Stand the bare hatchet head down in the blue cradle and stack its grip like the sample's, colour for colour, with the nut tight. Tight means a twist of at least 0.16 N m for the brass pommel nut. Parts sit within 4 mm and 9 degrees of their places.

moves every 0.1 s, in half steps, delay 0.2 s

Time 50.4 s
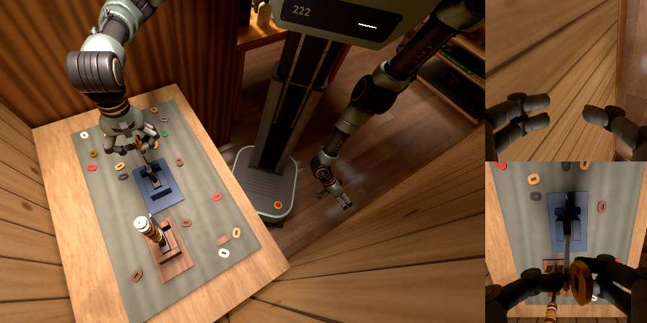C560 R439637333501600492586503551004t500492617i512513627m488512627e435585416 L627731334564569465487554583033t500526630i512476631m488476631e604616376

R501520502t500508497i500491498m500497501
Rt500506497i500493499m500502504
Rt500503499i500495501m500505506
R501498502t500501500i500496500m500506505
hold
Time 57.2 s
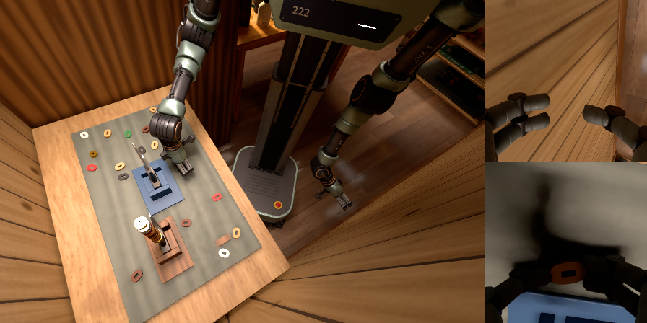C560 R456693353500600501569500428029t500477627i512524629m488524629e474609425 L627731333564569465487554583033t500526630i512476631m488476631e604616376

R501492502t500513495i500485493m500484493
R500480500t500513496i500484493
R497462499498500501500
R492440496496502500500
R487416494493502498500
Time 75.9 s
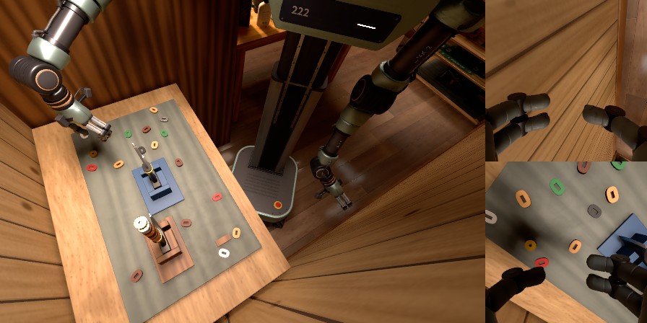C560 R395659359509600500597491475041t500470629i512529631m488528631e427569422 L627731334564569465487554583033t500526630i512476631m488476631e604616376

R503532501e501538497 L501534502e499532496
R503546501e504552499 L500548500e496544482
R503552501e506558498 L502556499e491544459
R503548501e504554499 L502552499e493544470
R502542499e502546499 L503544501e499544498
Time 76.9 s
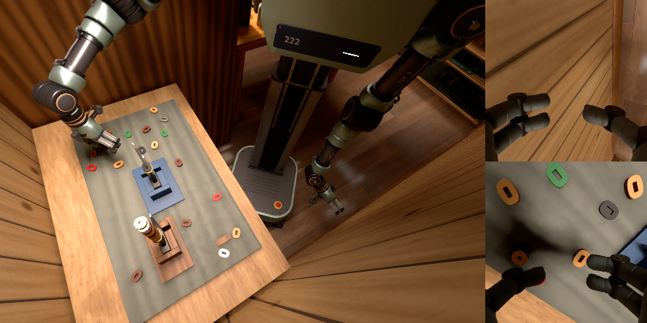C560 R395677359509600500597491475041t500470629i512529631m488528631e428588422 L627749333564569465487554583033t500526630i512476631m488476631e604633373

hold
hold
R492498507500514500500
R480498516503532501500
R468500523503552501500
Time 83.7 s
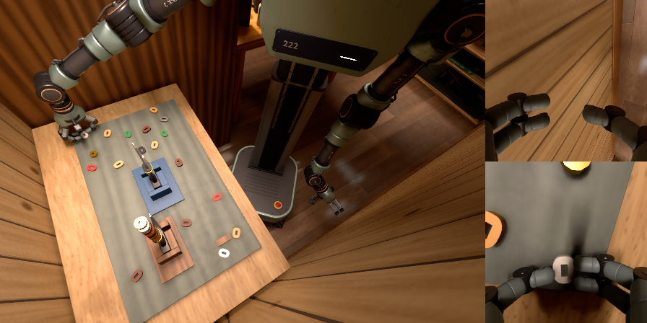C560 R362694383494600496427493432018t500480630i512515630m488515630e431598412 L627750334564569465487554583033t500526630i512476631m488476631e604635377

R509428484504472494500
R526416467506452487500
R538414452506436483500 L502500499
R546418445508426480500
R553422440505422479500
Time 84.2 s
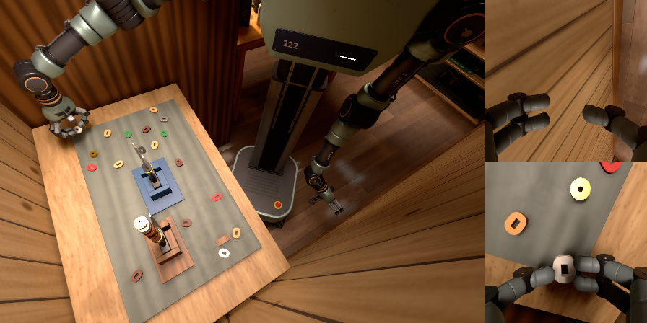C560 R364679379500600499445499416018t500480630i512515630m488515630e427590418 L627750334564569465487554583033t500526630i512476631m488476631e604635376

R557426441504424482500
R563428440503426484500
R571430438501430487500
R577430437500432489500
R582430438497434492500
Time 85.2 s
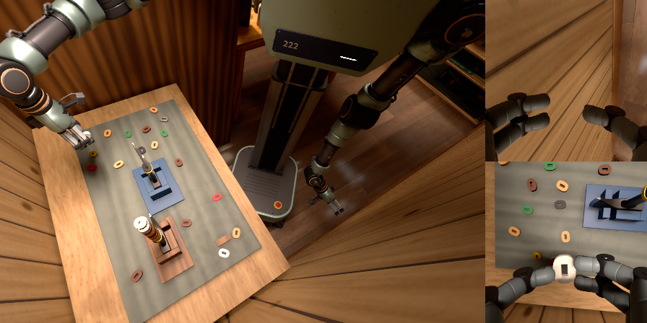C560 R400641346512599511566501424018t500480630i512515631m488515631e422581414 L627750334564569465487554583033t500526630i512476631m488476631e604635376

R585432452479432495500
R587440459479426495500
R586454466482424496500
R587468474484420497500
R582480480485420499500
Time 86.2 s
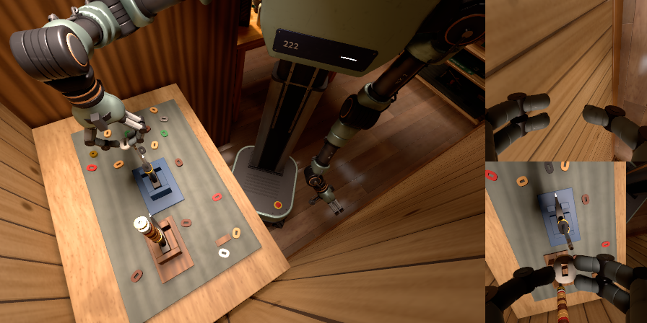C560 R439621329512599497591490541018t500480629i512516631m488516631e425590406 L627750334564569465487554583033t500526630i512476631m488476631e604635376

hold
hold
R498502511499496498500
R492508520499492498500
R491512522499492498500
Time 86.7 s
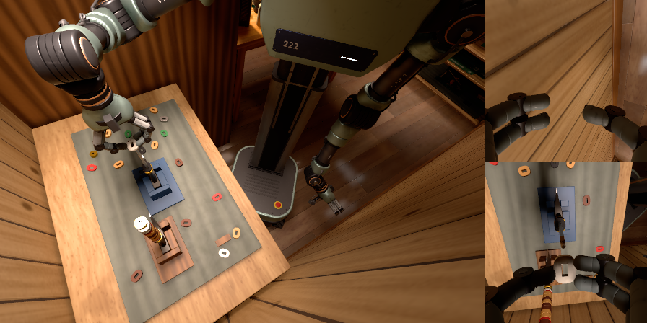C560 R442623329512599497586491550018t500480629i512516631m488516631e427593405 L627750334564569465487554583033t500526630i512476631m488476631e604635376

R494512517499494498500
R498512511
R500512504
R501512502
R503514501
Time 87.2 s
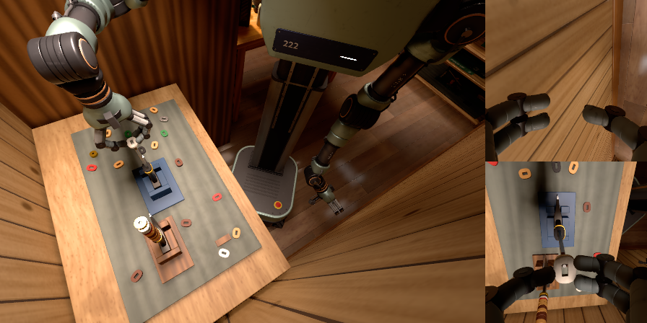C560 R439626333514599497583490555018t500480629i512516631m488516631e422580413 L627750334564569465487554583033t500526630i512476631m488476631e604635376

R503522503
R503532503
R503544501
R503552501
R503556501
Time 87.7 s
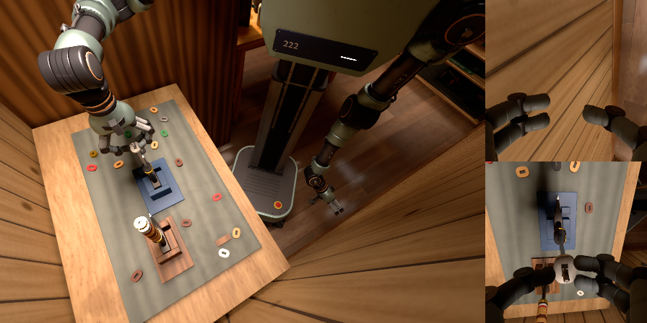C560 R439633334514599497583490555018t500480629i512516631m488516631e423583414 L627750334564569465487554583033t500526630i512476631m488476631e604635376

R503556501
R504542500
R503526501
R503512501
R503506501
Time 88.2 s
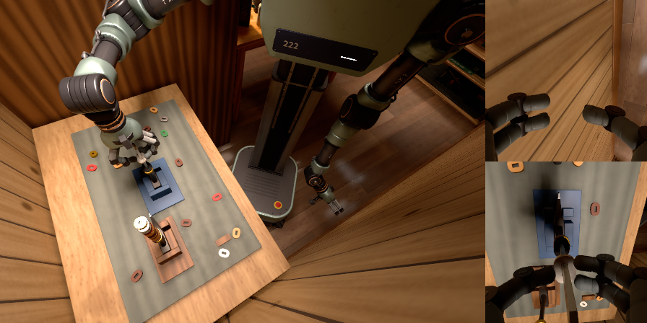C560 R439646334514599497583490555018t500480629i512516631m488516631e430596414 L627750334564569465487554583033t500526630i512476631m488476631e604635376

Rt500505498i500495497
hold
R503498501
hold
hold
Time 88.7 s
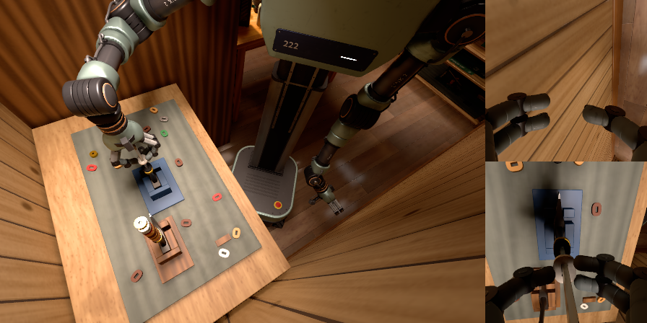C560 R439648334514599497583490555018t500480630i512516631m488515631e431598414 L627750334564569465487554583033t500526630i512476631m488476631e604635376

hold
hold
R504498500
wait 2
R503498501
hold
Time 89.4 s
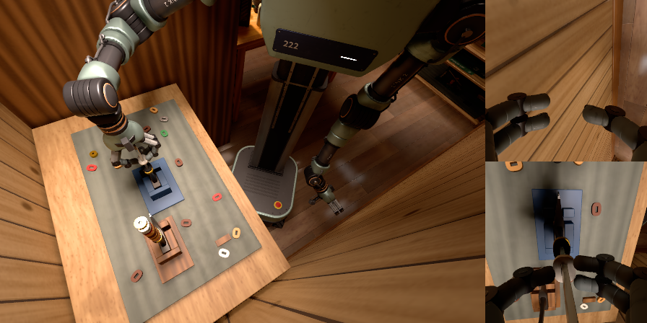C560 R439648334514599497583490555018t500480630i512515630m488515631e431598414 L627750334564569465487554583033t500526630i512476631m488476631e604635376

R503496501t500503499i500498499m500498499
R503494501t500501500i500499500m500499500
R501484504t500498500i500502500m500502500
R499470509t500497500i500503500m500503500
R490480525504500500500t500495500i500505500m500506500
R477514547512502498500t500490500i500512500m500512500
R461550561514506497500t500492500
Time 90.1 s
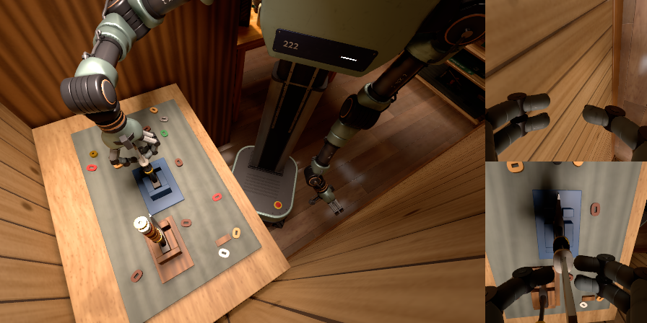C560 R439645334513599497583490555021t500479630i512517630m488516631e429594415 L627750333564569465487554583033t500526630i512476631m488476631e604635376

R442572562512512498500t500495500
R424572547509518501500t500499500
R407562526506522504500
R398550506503526509500
R396544496503528509500
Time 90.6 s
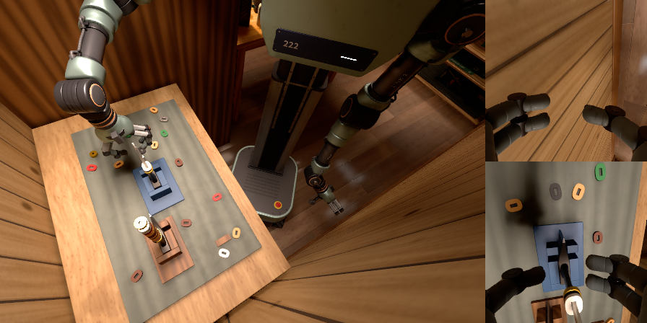C560 R427657347515599506587484547041t500470630i512528631m488528631e425582421 L627750334564569465487554583033t500526630i512476631m488476631e604635376

R397542493502528510500
R399546499502526510500
R402548506500526513500
R407548509497526514500
R419546506493526515500
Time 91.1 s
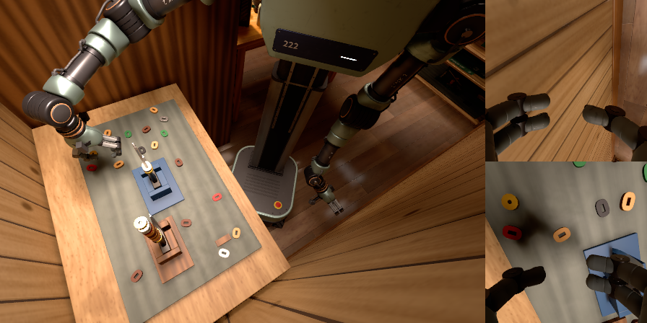C560 R399671347510599505596489524041t500470630i512528631m488528631e431598413 L627750334564569465487554583033t500526630i512476631m488476631e604635376

R441546502492522514500
R462544501495516510500
R481540501
R496528500500502504500
hold
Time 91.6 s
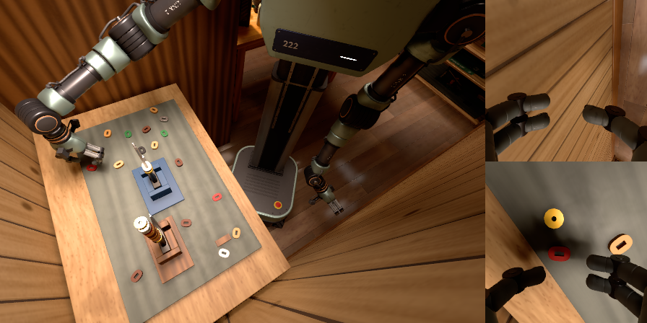C560 R380684349502600500600498504041t500470630i512528631m488528631e434603403 L627750334564569465487554583033t500526630i512476631m488476631e604635376

hold
R501496502
hold
hold
hold
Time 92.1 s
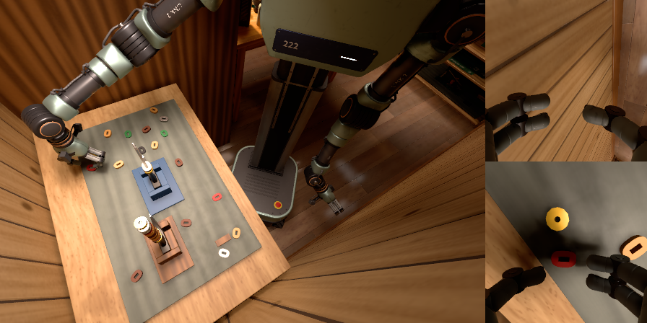C560 R380688349500600500600500503041t500470630i512528631m488528631e435605401 L627750334564569465487554583033t500526630i512476631m488476631e604635376

R502510499500512500500
R500524500498520501500
R500530500498518501500
R501526502500512500500
R503518501
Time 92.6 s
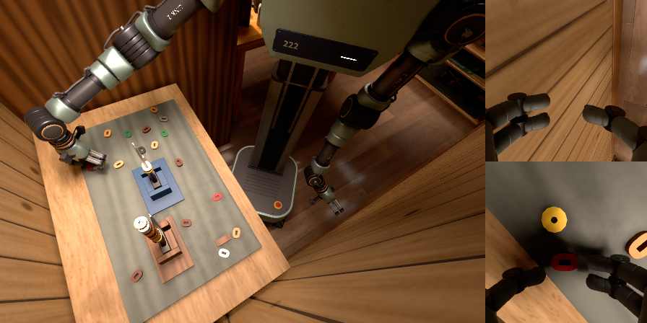C560 R379691349500600500600500495041t500470630i512528631m488528631e436606399 L627750334564569465487554583033t500526630i512476631m488476631e604635376

R503512501
R503504501
hold
Rt500500499
hold
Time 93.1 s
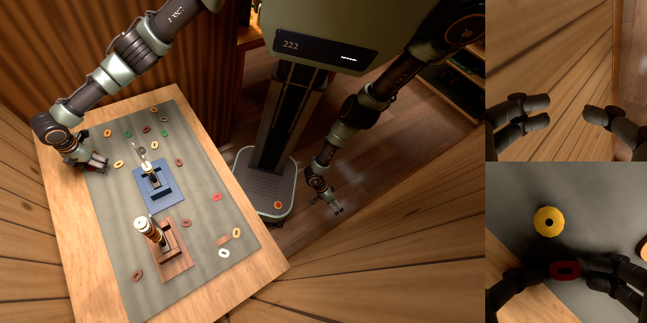C560 R379695348500600500600500491041t500470630i512528631m488528631e437607395 L627750334564569465487554583033t500526630i512476631m488476631e604635376

Rt500506500i500496500m500496500
Rt500512500i500488500m500488500
Rt500507500i500494500m500494500
Rt500500499i500499499m500499499
Rt500500499i500500499m500501499
Rt500500499
Rt500502499i500498499m500498499
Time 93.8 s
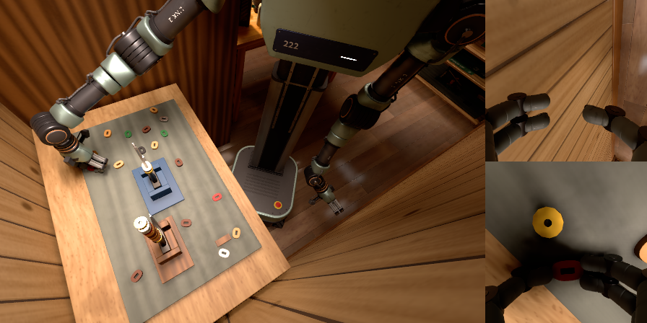C560 R379695349500600500600500491028t500477629i512523631m488522631e437607395 L627750334564569465487554583033t500526630i512476631m488476631e604635376

R501494502t500503499i500497499
Rt500502500i500498500m500498500
R503492501t500501500
R503488501t500501500
R500470500498502501500t500502499i500498499
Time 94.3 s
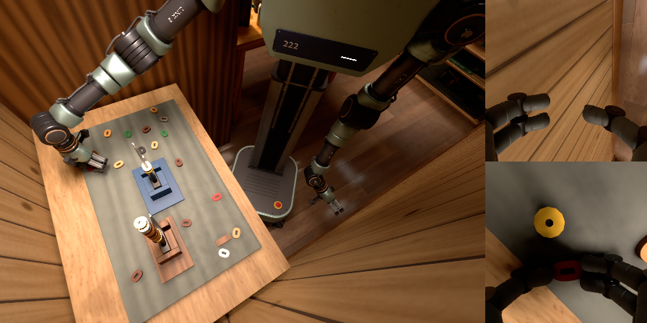C560 R379695349500600500600500491026t500478628i512522630m488521630e437607395 L627750334564569465487554583033t500526630i512476631m488476631e604635376

R500450496498506501500m500498499
R516426486499514498500t500503499i500497499m500497499
R536412472500526496500
R558410460500536494500
R573412450500542494500t500504498i500496499m500497499
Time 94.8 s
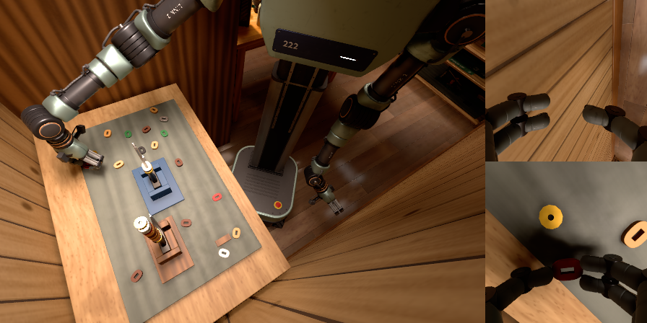C560 R380686347500600499599500486026t500478629i512522630m488521630e435605401 L627750334564569465487554583033t500526630i512476631m488476631e604635376

R582416446498544494500t500505498
R583418448496542495500m500496499
R579426454496538495500
R572432459497536497500
R560446465497530497500
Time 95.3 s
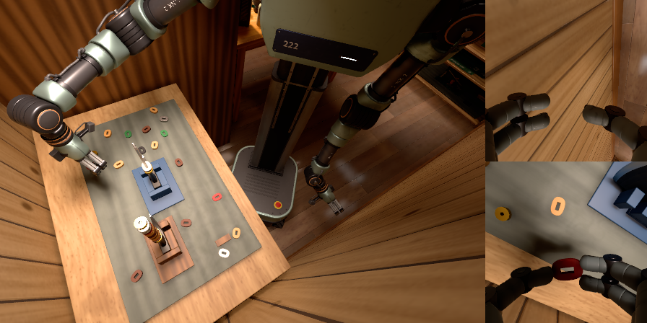C560 R398664335504600497588496453026t500478629i512522630m488521630e431600407 L627750334564569465487554583033t500526630i512476631m488476631e604635376

R545460473497522497500
R527476486497512499500
hold
hold
hold
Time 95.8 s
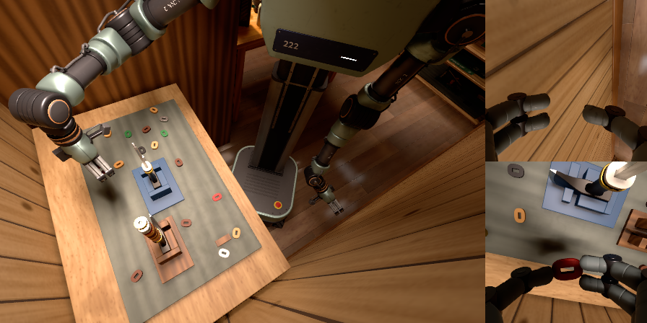C560 R411652326504600494575493434026t500478629i512522630m488521630e431600406 L627750333564569465487554583033t500526630i512476631m488476631e604635376

R501492502 L500494500e500496500
R502480499e500486496 L500482500e500484500
R503464501e500470496 L503466501e500468500
R503450501e499456498 L503452503e502456512
R503440503e496448500 L503442501e505452526
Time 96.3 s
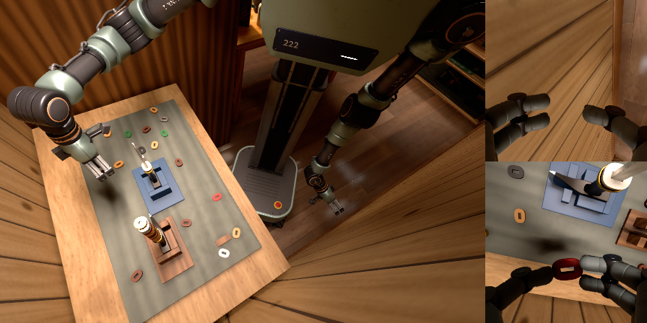C560 R411650326504600494575493434026t500478629i512522630m488521630e431599406 L627748333564568465487554583033t500526630i512476631m488476631e604633377

R503446501e497452499 L501448502e502454518
R501452502e499458498 L501454502e500456506
R503458501e501460497 L501458502e499458496
R503460501e504460499 L502462499e498458488
R503472501e506468498 L502474499e495462468
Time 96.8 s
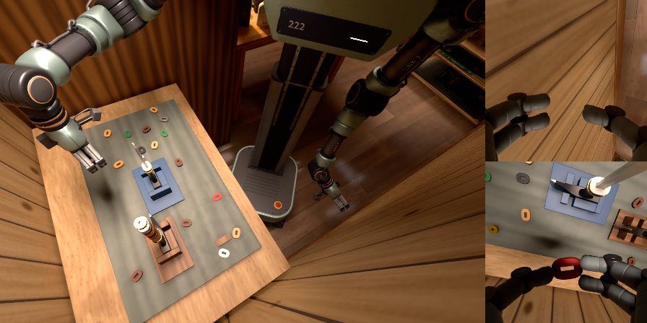C560 R411637326504600494575493434026t500478629i512522631m488520630e431587406 L627735334564569465487554583033t500526630i512476631m488476631e605622381

Le495478474
hold
L503500501
R503494503
hold
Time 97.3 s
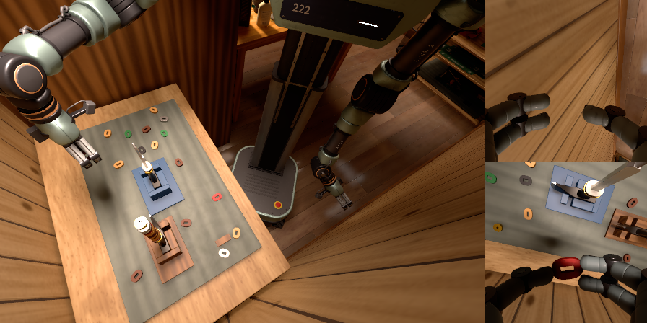C560 R411632326504600494575493434026t500478629i512522631m488520630e432581406 L627730333564569465487554583033t500526630i512476631m488476631e604615376

R510492503500504500500
R525484504502510499500
R545472507503516501500
R565458510504524500500
R578452514504530500500
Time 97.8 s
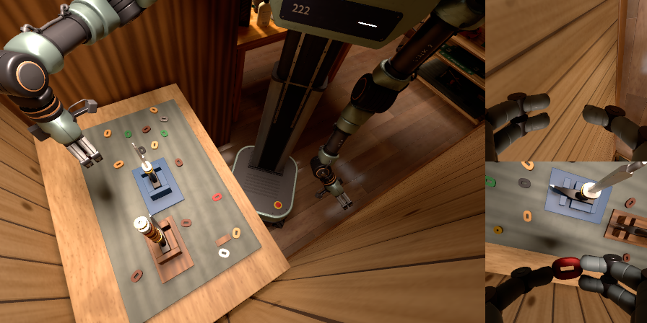C560 R413631326504600494573493432026t500478629i512522631m488520630e431580406 L627730334564569465487554583033t500526630i512476631m488476631e604615377

R578454514503530501500
R569468515503528501500
R552492513502520499500
R538508511501512497500
R520508508
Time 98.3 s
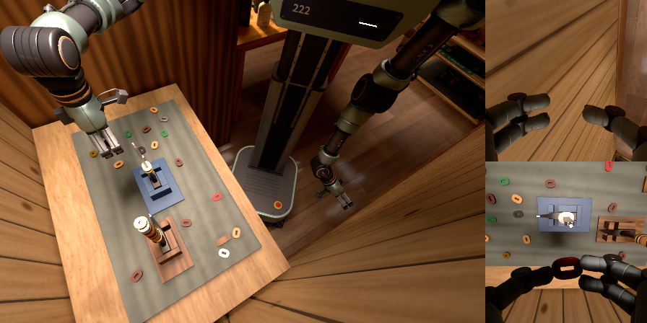C560 R430621329502600496555496416026t500478629i512522631m488520630e430578409 L627730334564569465487554583033t500526630i512476631m488476631e604615377

hold
R503498501500500500500
hold
hold
R510502509499506498500
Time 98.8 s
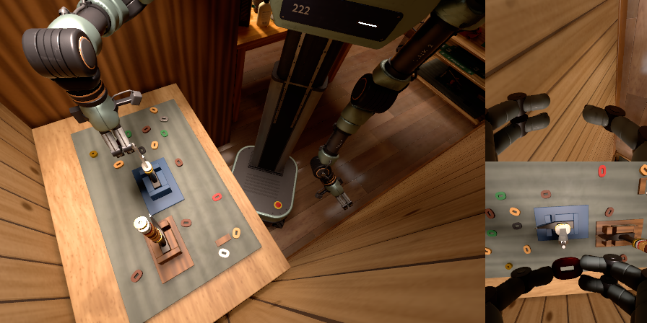C560 R435623331502600497550496413026t500478629i512522631m488520630e431580410 L627730334564569465487554583033t500526630i512476631m488476631e604615377

R518506515499512496500
R519510516499512496500
R517510513499508498500
R512508508
R508506504
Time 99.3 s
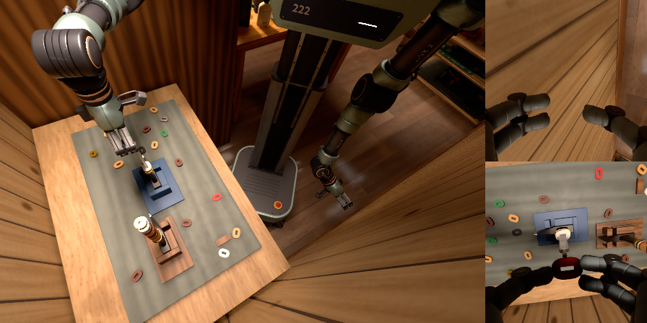C560 R437624333504600496544495411026t500478629i512522631m488520630e430577413 L627730334564569465487554583033t500526630i512476631m488476631e604615377

R503506503
R503508501
R503510501
R503514501
R503522503
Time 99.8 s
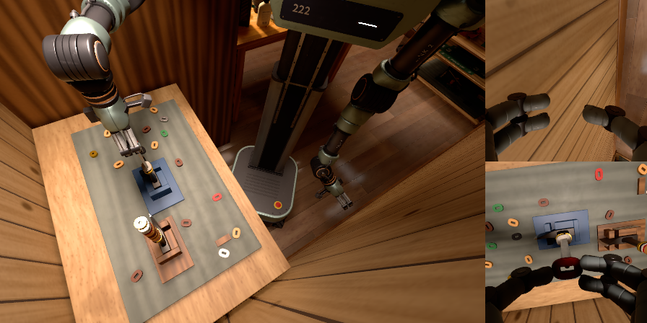C560 R438627334504600496543495410026t500478629i512522631m488520630e431578415 L627730334564569465487554583033t500526630i512476631m488476631e604615377

R503532503
R503544501
R503550501
R503556501
R503556501
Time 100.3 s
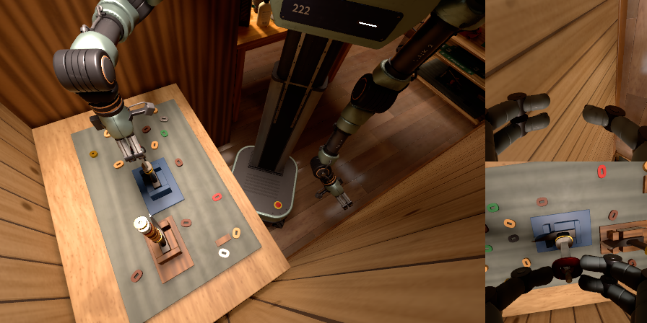C560 R438634334504600496543494410026t500478629i512522631m488520630e436584415 L627730334564569465487554583033t500526630i512476631m488476631e604615377

R503542501
R503524501
R501510502
R501506504
hold
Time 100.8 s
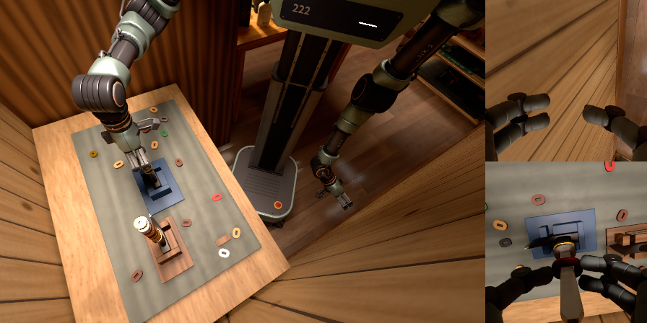C560 R439647333504600496543495410026t500478629i512522631m488520630e443593415 L627730334564569465487554583033t500526630i512476631m488476631e604615377

hold
R503498501
hold
Rt500504499m500498499
R503496501t500501500i500499500m500499500
R503494501t500499500i500501500m500501500
R503492501t500498500i500502500m500502500
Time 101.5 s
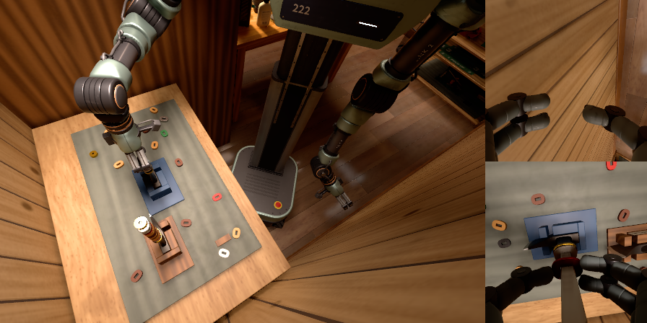C560 R439648334504600496543495410026t500478629i512522631m488520630e444593415 L627730334564569465487554583033t500526630i512476631m488476631e604615377

R498488501500504500500t500496500i500504500m500504500
R484470491502518499500t500495500m500505500
R468458482504536499500
R452478473507556495500m500503500
R443508472509574495500
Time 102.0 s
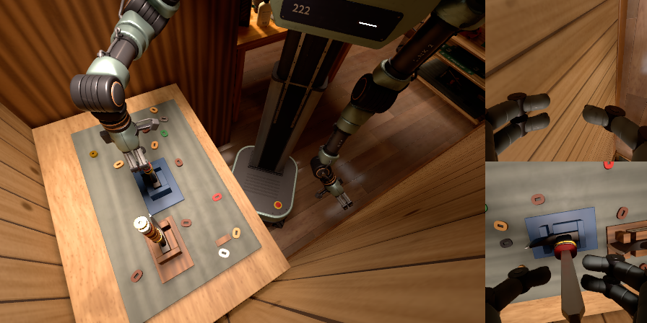C560 R437645333504600496538495408032t500475629i512525631m488523630e442592414 L627730334564569465487554583033t500526630i512476631m488476631e604615377

R449534476511584494500
R457546488513586495500
R463548505510586498500
R467542521507586502500
R468536535504584505500
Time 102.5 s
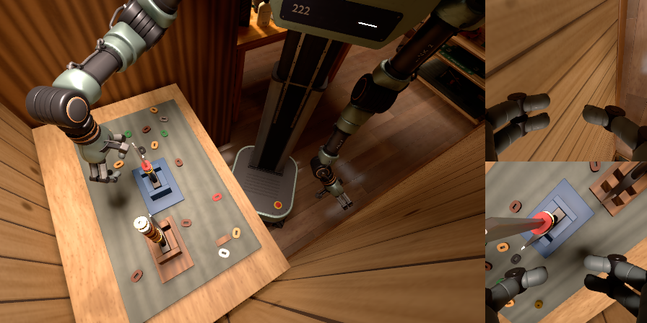C560 R424648327509600501475504403036t500473629i512526631m488526630e443594402 L627730333564569465487554583033t500526630i512476631m488476631e604615377

R467534544502582506500
R466536547501584508500
R465540545501586508500
R468546541502584506500
R467552544503586503500
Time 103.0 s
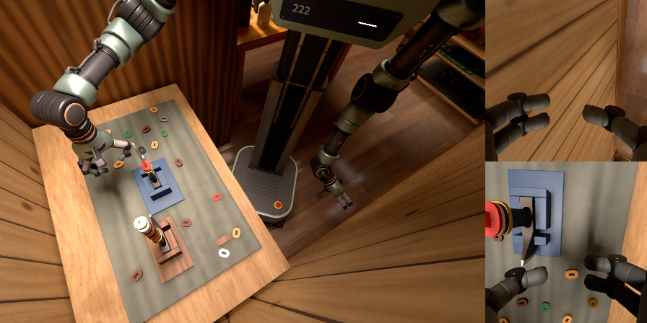C560 R415659335506600500415505447036t500473629i512526631m488526630e440591409 L627730334564569465487554583033t500526630i512476631m488476631e604615377

R472550540503584503500
R474548539504584505500
R479544535503584503500
R480542533501582504500
R483542530500572504500
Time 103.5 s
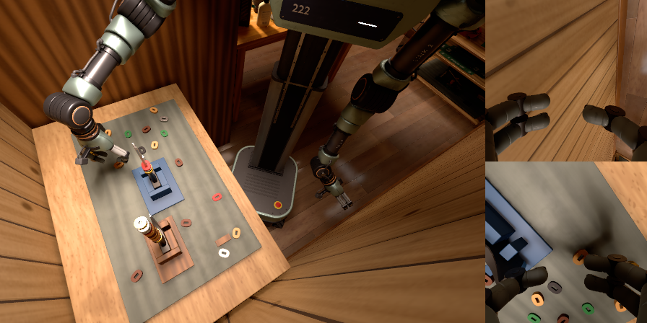C560 R406672346502600500402502520036t500473629i512526631m488526630e441591413 L627730334564569465487554583033t500526630i512476631m488476631e604615377

R487544524499560503500
R495542517501540502500
R499538509501524502500
R501522504
hold
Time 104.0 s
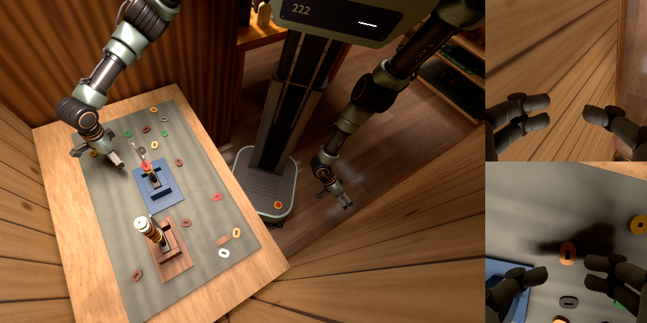C560 R402684353500600500430500571036t500473629i512526631m488526630e444594412 L627730334564569465487554583033t500526630i512476631m488476631e604615377

hold
hold
hold
R502512499500502500500t500502500
R501526497500504500500t500504499i500498499m500498499
R501530497500504500500t500502500i500498500m500498500
